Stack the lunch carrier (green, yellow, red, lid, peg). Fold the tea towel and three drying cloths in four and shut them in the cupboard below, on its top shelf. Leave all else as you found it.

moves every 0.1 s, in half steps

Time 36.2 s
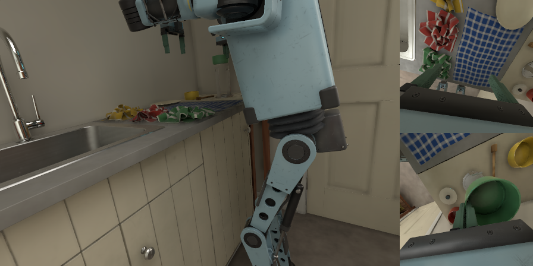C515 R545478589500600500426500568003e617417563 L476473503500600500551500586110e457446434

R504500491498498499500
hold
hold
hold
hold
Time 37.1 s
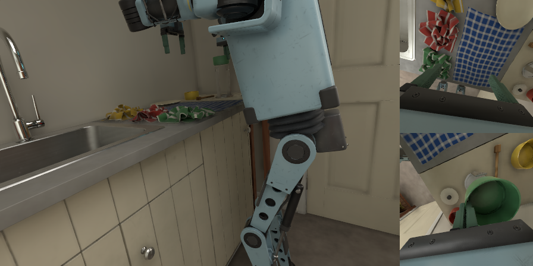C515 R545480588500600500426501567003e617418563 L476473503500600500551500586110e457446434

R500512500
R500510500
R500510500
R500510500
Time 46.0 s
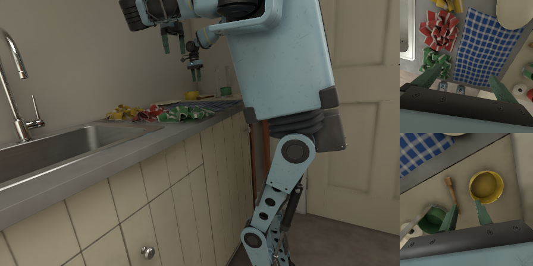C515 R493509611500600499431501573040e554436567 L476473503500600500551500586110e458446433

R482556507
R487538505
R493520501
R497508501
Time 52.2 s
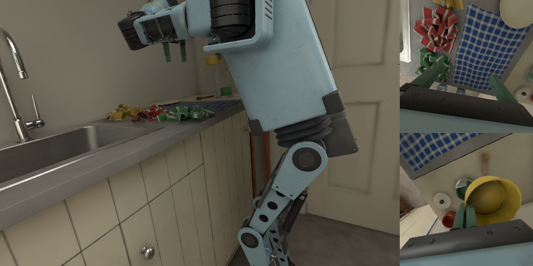C515 R534478593500600500426500568003e605440574 L476481503500600500551500586110e453458437

R562500472498498499500
R553500477498498499500
R535500484
R519500491
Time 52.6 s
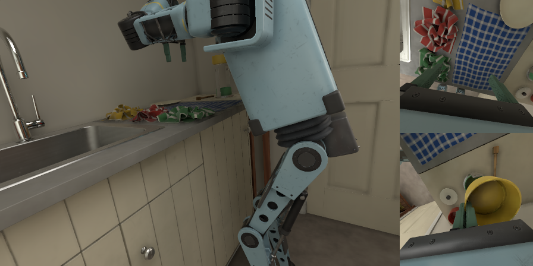C515 R544478589500600500426500567003e614450573 L476481503500600500551500586110e453458437

hold
R501498498
hold
hold
R500500500
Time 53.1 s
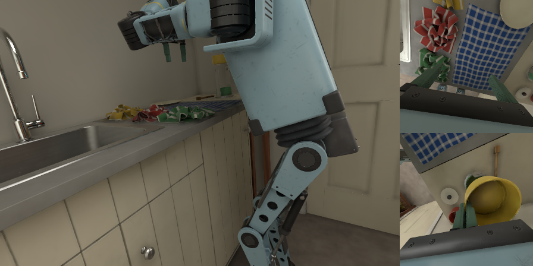C515 R545478588500600500426501567003e615451573 L476481503500600500551500586110e453458437

R500504500
R500508500
R500512500
R500512500
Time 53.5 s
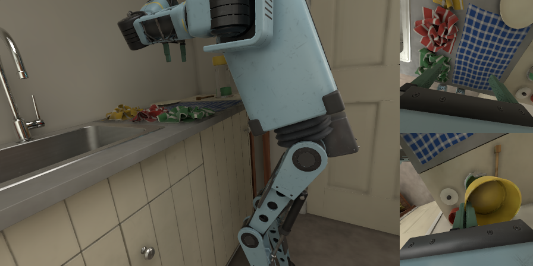C515 R545480588500600500426501567003e615452573 L476481503500600500551500586110e453458437

R500510500
R500510500
R500510500
R499512502
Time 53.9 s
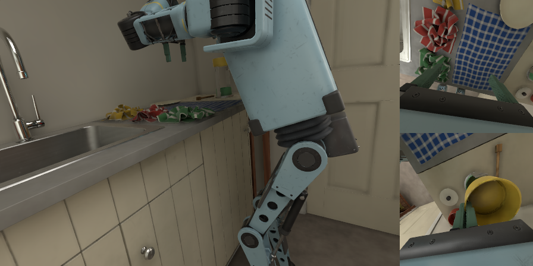C515 R545483588500600500426501567003e616453573 L476481503500600500551500586110e453458437

R499512502
R500510500
R501510498
hold
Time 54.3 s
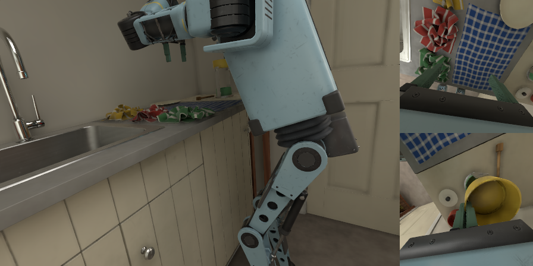C515 R545485588500600500426501567003e616454573 L476481503500600500551500586110e453458437

hold
hold
R499504502
R499510502
R500522500
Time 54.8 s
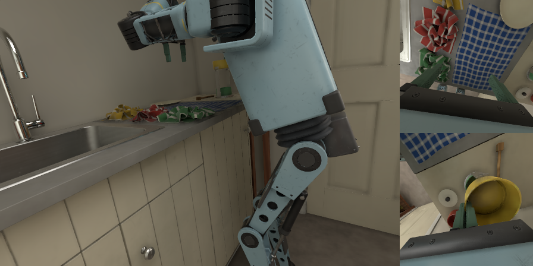C515 R545486589501600499426501567003e616455573 L476481503500600500551500586110e453458437

R501534498
R501544498
R500548500
R500550500
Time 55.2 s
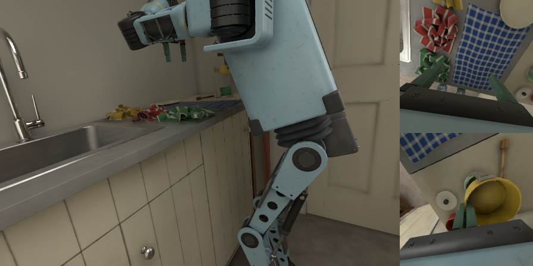C515 R545495588500600499426501567003e618459573 L476481503500600500551500586110e453458437

R502550501
R501550498
R500548500
R500546500
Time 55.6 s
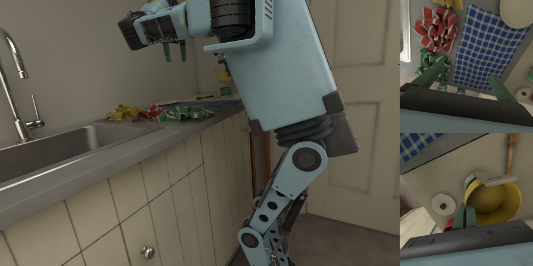C515 R545506588501600500426501567003e619464572 L476481503500600500551500586110e453458437

R500540500
R501526498
R500514500
hold
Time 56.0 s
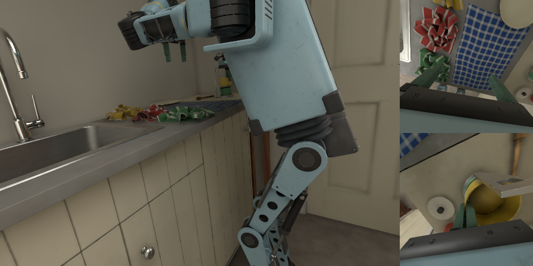C515 R545513588500600500426501567003e620465572 L476481503500600500551500586110e453458437

R500500500
hold
hold
R500500500
R500504500
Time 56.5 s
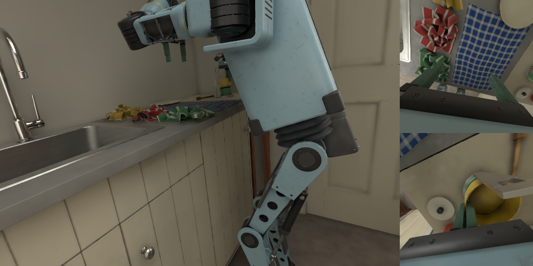C515 R545513588500600500426501567003e620465572 L476481503500600500551500586110e453458437

R502506501
R503506499
R501506498
R500506500
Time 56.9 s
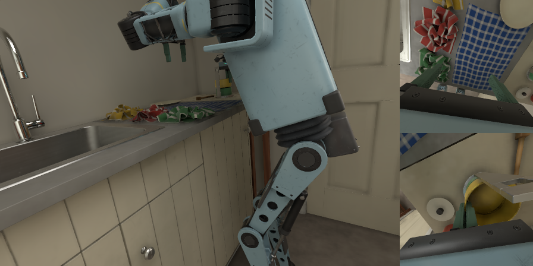C515 R545515588500600500426501567003e620466572 L476481503500600500551500586110e453458437

R500504500
R500504500
R500504500
R500504500
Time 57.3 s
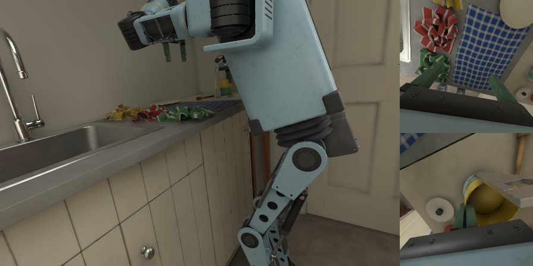C515 R545516588500600500426501567003e620466572 L476481503500600500551500586110e453458437

R500504500
R500504500
R500506500
R500506500
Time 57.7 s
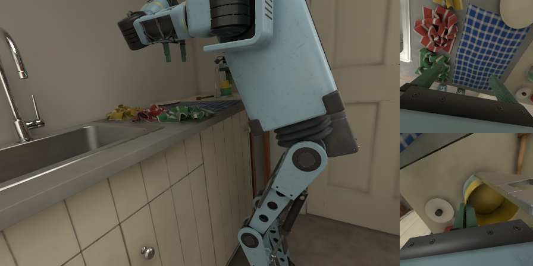C515 R545517588500600500426500567003e620467572 L476481503500600500551500586110e453458437

R500504500
R500504500
R500506500
R500500500500500500500
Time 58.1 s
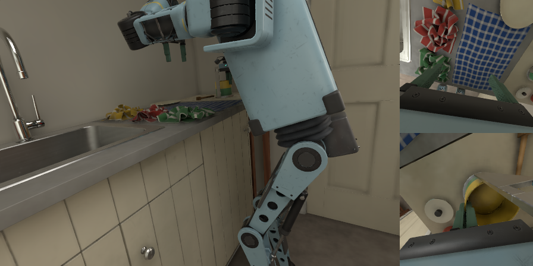C515 R545517588500600501426500567003e620467572 L476481503500600500551500586110e453458437

hold
hold
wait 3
R500500500498500499527
hold
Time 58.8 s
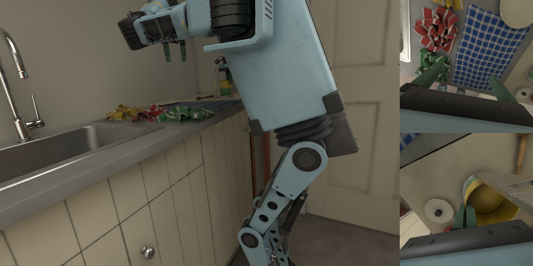C515 R545517588500600500426500567007e620467572 L476481503500600500551500586110e453458437

hold
hold
hold
hold
R500496500
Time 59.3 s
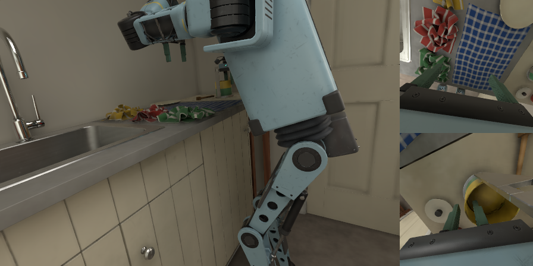C515 R545517588500600500426500567030e620467572 L476481503500600500551500586110e453458437

R500490500
R500480500
R500472500
R500464500
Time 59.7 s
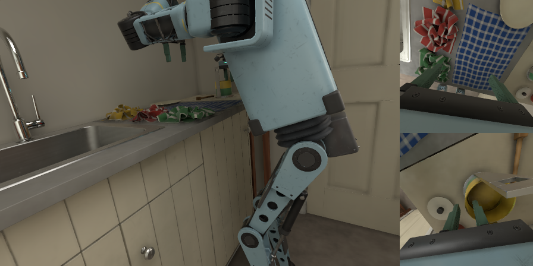C515 R545512588500600500426500567030e620466572 L476481503500600500551500586110e453458437

R500460500
R503460497
R512464492500502500505
R533474479500504500500
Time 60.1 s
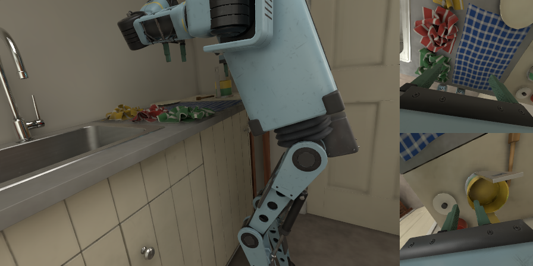C515 R547504587500600500426500568035e620466572 L476481503500600500551500586110e453458437

R549484471500506500505
R554492471498510499500
R552496474498510499500e528548475
R551500483500514500500e539520471
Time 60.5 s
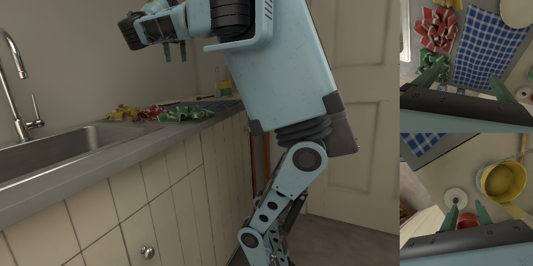C515 R559503581500600500431500573040e626480567 L476482503500600500551500586110e453458437

R556504496501520498500e546504468
R560506508499526497500e545500467
R558510516498530499500e541508465
R559510521500532500500e536508466
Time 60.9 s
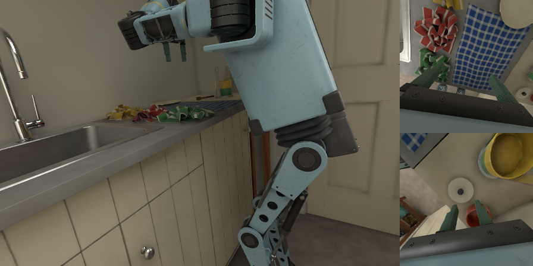C515 R572504583500600499448500585040e636481559 L476481503500600500551500586110e453458437

R558512523501532498500e534508467
R556512522501532498500e531506468
R556510522500532500500e534492467
R554514521500530500500e534488467
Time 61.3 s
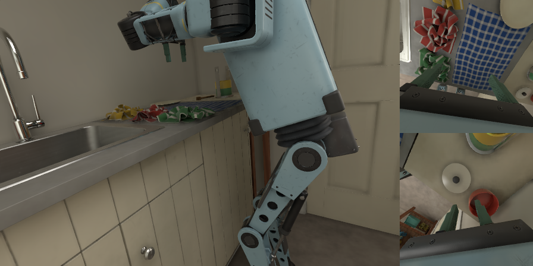C515 R584507588500600499470501595040e644482552 L476482503500600500551500586110e453458437

R550514519501528498500e530486469
R543520516501524498500e524488473
R526528511500516500500
R513536505500508500500
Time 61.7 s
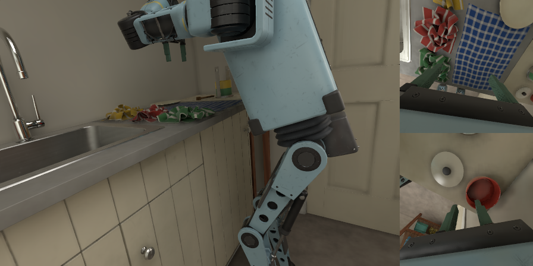C515 R592512591500600499485501599040e649480546 L476481503500600500551500586110e453458437

R506538502
R500532500
R498520499
R500510500
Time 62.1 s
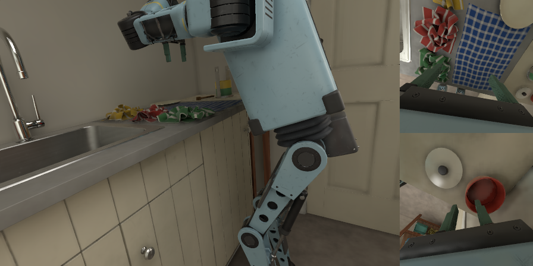C515 R592518591500600499485501599040e650481544 L476481503500600500551500586110e453458437

R500504500
hold
hold
R500502500
R500508500500500500497
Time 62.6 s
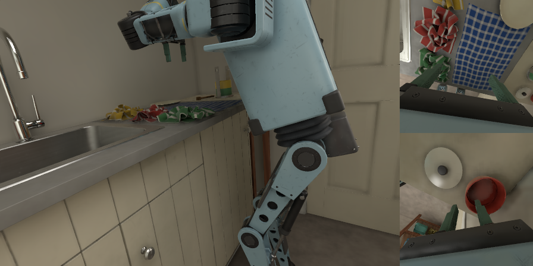C515 R592518591500600499485501599039e650481544 L476481503500600500551500586110e453458437

R501518498
R501526498500500500497
R503532499
R503536499500500500496
